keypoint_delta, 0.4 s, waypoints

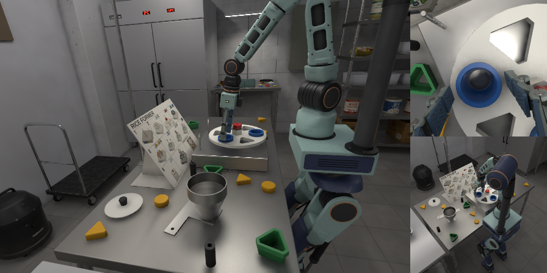R 73 350 887, -13 99 4, 33 0 94, 81. Base. Camera 502, -2 38 92, 100 6 0

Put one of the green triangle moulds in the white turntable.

R480468469511502490506502503 B500500500
